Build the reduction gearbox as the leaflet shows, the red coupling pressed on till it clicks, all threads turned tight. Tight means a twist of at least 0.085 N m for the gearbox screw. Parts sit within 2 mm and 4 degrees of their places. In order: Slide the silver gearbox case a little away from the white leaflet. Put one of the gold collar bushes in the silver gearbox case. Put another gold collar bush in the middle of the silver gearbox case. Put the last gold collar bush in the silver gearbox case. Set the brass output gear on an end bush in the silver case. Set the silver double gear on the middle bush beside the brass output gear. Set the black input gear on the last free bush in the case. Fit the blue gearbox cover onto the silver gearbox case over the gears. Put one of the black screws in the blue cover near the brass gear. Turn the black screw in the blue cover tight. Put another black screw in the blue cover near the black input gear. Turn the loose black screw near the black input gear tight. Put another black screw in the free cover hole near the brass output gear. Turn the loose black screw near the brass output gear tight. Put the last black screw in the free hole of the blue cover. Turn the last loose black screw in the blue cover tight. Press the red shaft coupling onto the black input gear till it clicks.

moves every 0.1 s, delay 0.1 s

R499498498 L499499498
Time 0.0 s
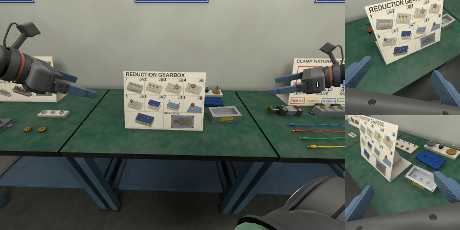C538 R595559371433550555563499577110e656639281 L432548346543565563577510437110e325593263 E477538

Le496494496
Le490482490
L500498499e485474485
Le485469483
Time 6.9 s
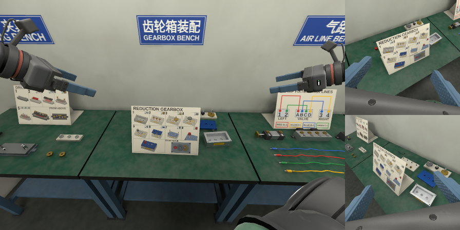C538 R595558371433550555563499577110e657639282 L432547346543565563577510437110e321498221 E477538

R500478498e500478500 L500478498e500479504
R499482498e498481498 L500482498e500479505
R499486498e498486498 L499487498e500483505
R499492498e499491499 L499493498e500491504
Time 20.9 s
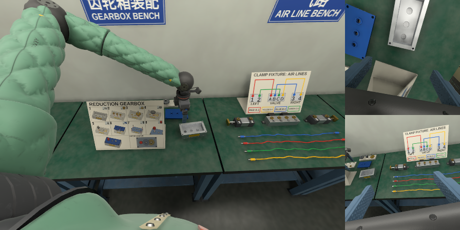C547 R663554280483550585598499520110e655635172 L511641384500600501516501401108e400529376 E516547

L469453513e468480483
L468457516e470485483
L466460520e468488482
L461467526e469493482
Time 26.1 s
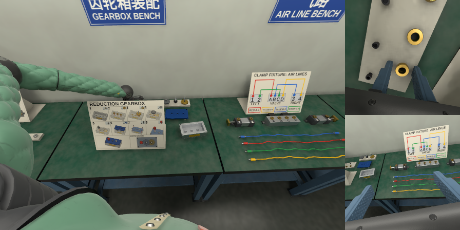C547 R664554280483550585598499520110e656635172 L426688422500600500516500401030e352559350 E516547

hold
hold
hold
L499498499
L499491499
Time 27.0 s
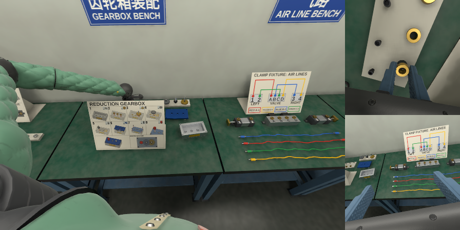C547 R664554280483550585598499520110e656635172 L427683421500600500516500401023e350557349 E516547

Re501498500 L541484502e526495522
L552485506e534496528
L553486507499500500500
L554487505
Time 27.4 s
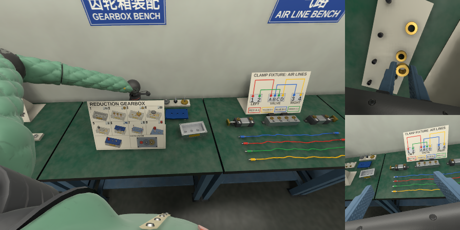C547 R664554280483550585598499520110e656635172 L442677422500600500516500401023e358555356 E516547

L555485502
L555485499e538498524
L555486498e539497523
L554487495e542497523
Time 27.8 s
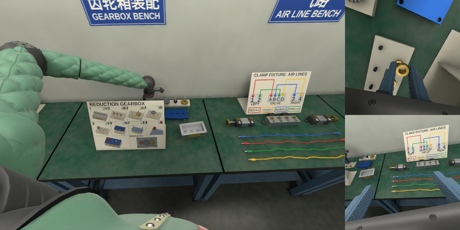C547 R664554280483550585598499520110e655635171 L465672423500600500516500401023e371554365 E516547

L554487493
L554485491
L553485488
L551486484e540497516
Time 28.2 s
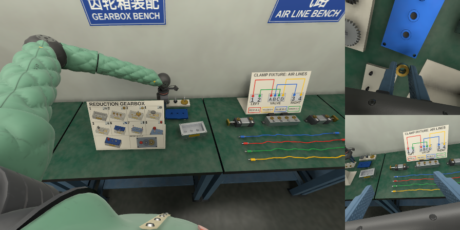C547 R664554280483550585598499520110e655635171 L490666420499600500516500401023e390552374 E516547

L550487479
L542493470
L534500461
L526506452
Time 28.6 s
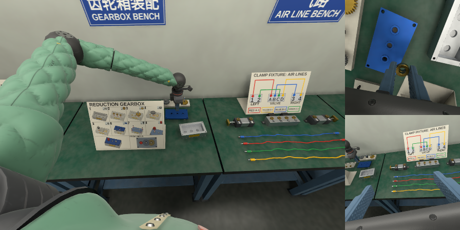C547 R663555279483550585598499520110e655635171 L509663410499600500516500401023e402551379 E516547

L520509448e519504506
L515511447
L513512449
L508516459500500500500
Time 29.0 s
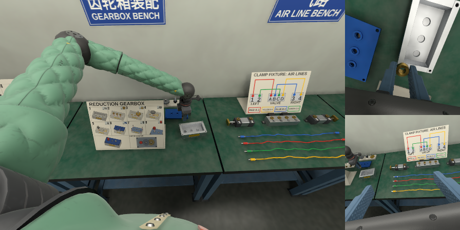C547 R663554280483550585598499520110e655634172 L518667389500600500516500401023e408552380 E516547

L502519475
L499515498
L499509514
L499502515
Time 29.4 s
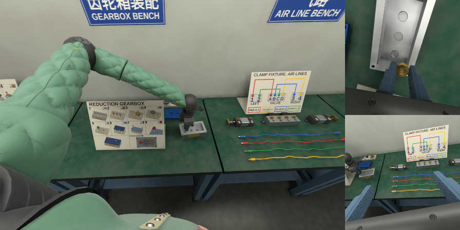C547 R663554280483550585598499520110e655634172 L520674383500600500516500401023e410557381 E516547

hold
L499498500
hold
hold
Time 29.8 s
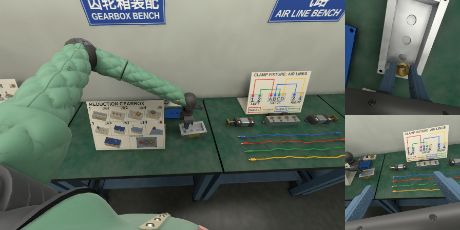C547 R663554280483550585598499520110e655635172 L520674385500600500516500401023e410557381 E516547

hold
hold
L498499500
hold
hold
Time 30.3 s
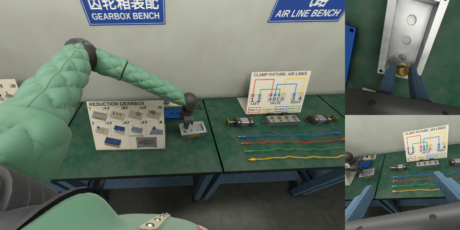C547 R663554280483550585598499520110e655635172 L520674386500600500516500401023e410557381 E516547

hold
Re496497499 L499505500
L499512500
L499516499
L498519499
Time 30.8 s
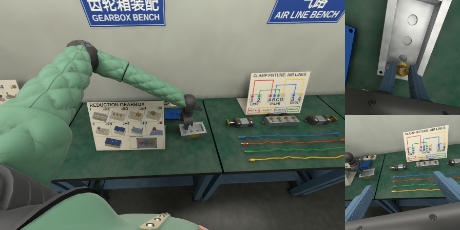C547 R663556280483550585598499520110e654636171 L520678386500600500516500401023e411560381 E516547

L499515501
L499513499
L499509498
L498507499
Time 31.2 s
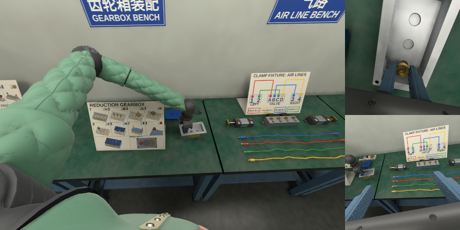C547 R663556280483550585598499520110e654636171 L520686386500600500516500401023e412564381 E516547

L498506500
L499506500
hold
L498501500
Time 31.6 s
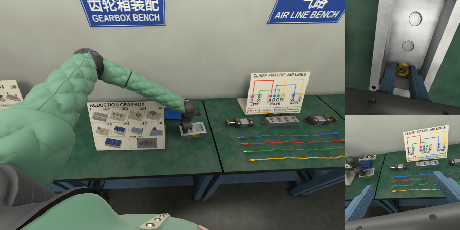C547 R663556280483550585598499520110e654636171 L520689386500600500516500401023e413567381 E516547

hold
hold
L498500500500500500510
L498500499500500500506
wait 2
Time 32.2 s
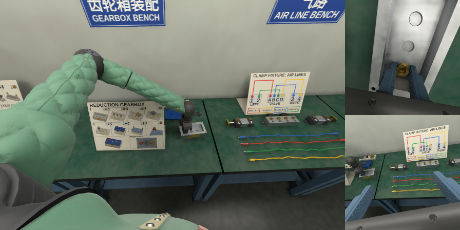C547 R663556280483550585598499520110e654636172 L520689386500600500516500401028e413567381 E516547

L499496500
L499489500
L499481496e501490501
L497477490e499487501
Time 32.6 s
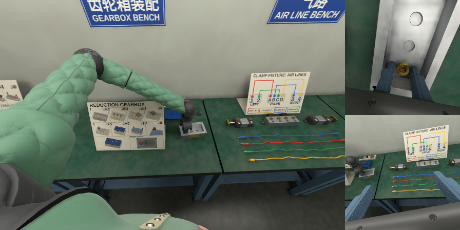C547 R663556280483550585598499520110e654636171 L520688386500600500516500401029e412566381 E516547

L495475499e498485501
L490476520
L489473538
L491471544
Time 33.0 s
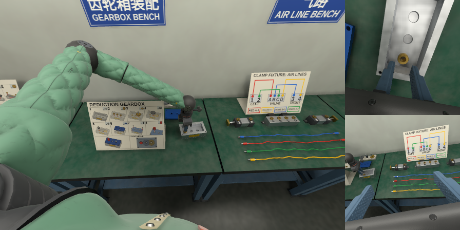C547 R663555280483550585598499520110e654635172 L517676390500600500516500401029e407557381 E516547

L492465545
L490462542
L483463539e492483498
L475466537e487484496
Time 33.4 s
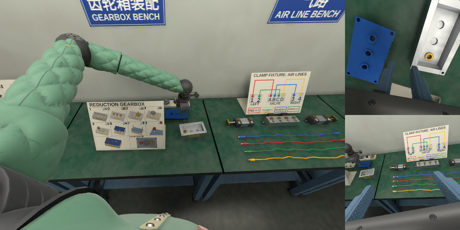C547 R663555280483550585598499520110e654635171 L514663408500600500516500401029e403550379 E516547

L465479534e481492494
L458498530e479504493
L453511527e477509492
L453523520e480513493
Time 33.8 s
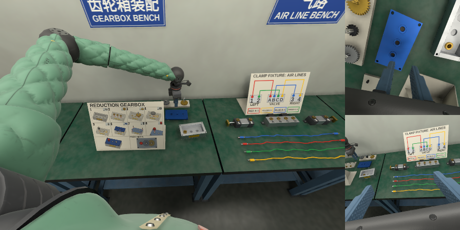C547 R663556280483550585598499520110e654636171 L499658422500600500516500401029e392550376 E516547

L453527514e480513492
L453528508
L451527503501500500500
L449525498
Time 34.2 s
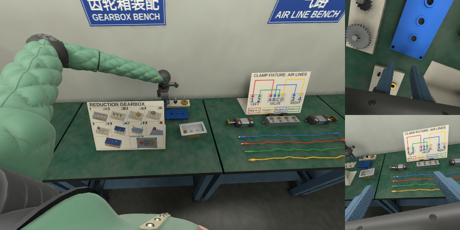C547 R663555279483550585598499520110e655635171 L480668427500600500516500401029e382553370 E516547

L447521492
L446515488e469504482
L446509485
L447503485
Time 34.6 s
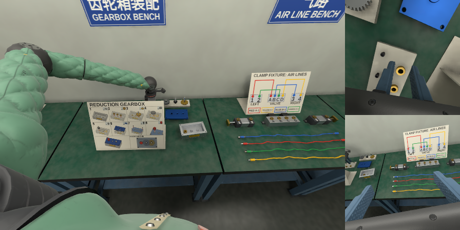C547 R664556279483550585598499520110e654636171 L459678424500600500516500401029e367556362 E516547

L453501490
L467498501
L480498506
L491499505
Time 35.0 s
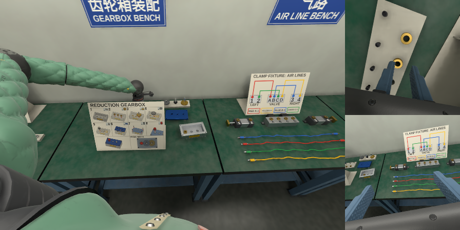C547 R664556280483550585598499520110e655636172 L442678422500600500516500401029e358557355 E516547

hold
L500498499
hold
hold
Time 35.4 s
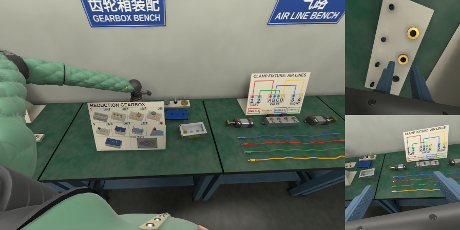C547 R664556280483550585598499520110e654636171 L441678423500600500516500401029e357557354 E516547

hold
L500499499
hold
hold
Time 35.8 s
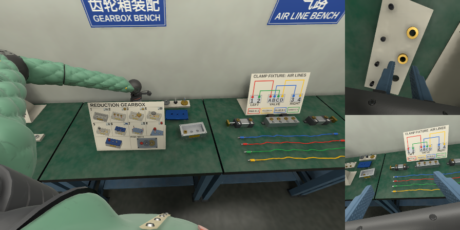C547 R664556280483550585598499520110e654636171 L441678423500600500516500401029e357557355 E516547

hold
L499505499500500500507
L499512499e508505506
L500517499e512507509
L500516499
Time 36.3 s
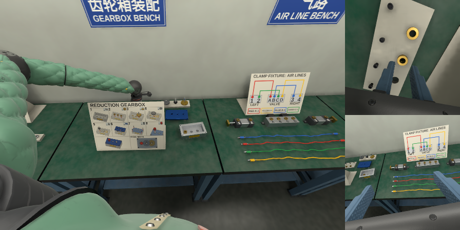C547 R664556280483550585598499520110e654636171 L441681423500600500516500401029e358558355 E516547

L499514499
L498511498
L499509499
L499508499
